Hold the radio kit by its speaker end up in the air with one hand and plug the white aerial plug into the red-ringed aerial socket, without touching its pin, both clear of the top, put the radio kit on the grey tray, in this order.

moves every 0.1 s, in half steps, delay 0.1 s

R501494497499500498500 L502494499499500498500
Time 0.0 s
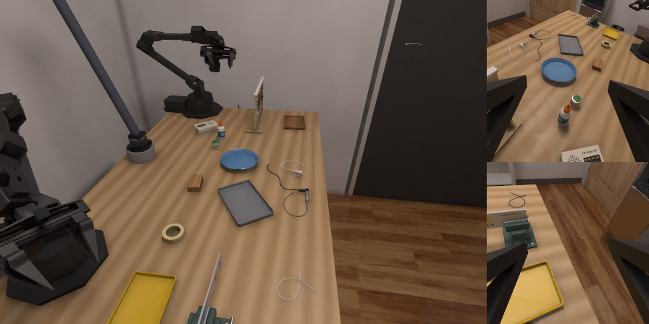C533 R437592314570547446449480417066 L480568534519531407406480474066

L499494498501502493500
L497498497506504482500
L491504495515510463500
L486512493527518441500
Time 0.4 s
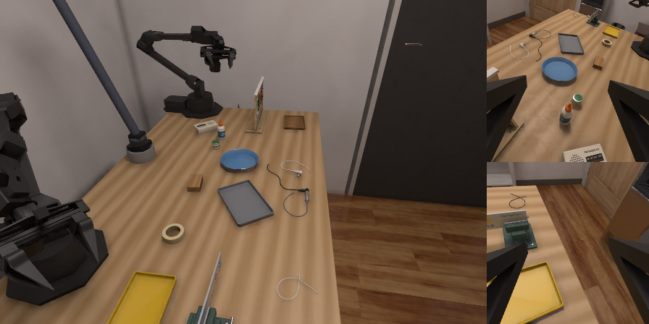C533 R437592314570546446449480416066 L480568534520532407405484474066

L478520490539530423500
L473526487547538409500
L471528488551546403500
L471526488550552401500
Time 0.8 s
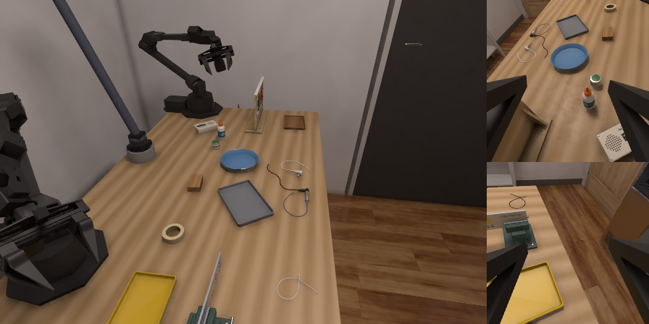C533 R437592314570546446449480416066 L477574532520543412404525491066

L472528486551556403500
L472530486552560407500
L474530485552564411500
L474528485549568415500
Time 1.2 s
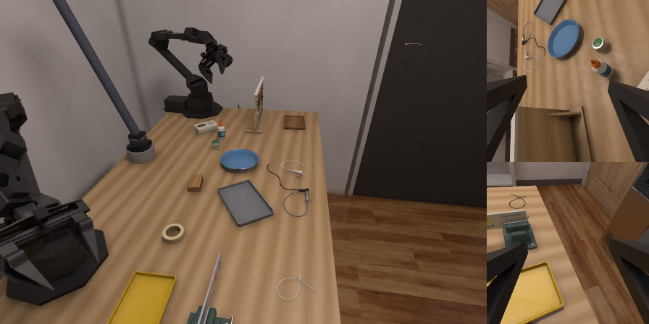C533 R437592314570546446449480416066 L473580531520558421430565530066

L476528484549572419500
L476532484550576423500
L474534485551580425500
L472536486552584427500
